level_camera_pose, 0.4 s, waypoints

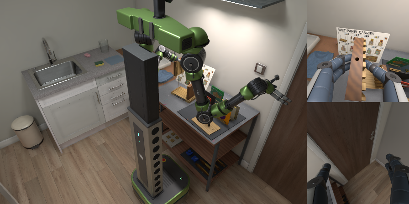R 702 770 997, 87 50 3, 3 0 -100, 126, tips 0 -75 146, 12 74 147, -12 74 147. L 201 968 1795, 55 64 53, 70 0 -72, 22, tips 0 20 144, 12 -19 146, -12 -19 146. Base. Camera 1331, -2 63 78, 100 4 0
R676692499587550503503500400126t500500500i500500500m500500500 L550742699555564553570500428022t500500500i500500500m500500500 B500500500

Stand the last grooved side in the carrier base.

R676693500586550503503500400126 L551742699555564553570500428008t500471486i500526489m500527487
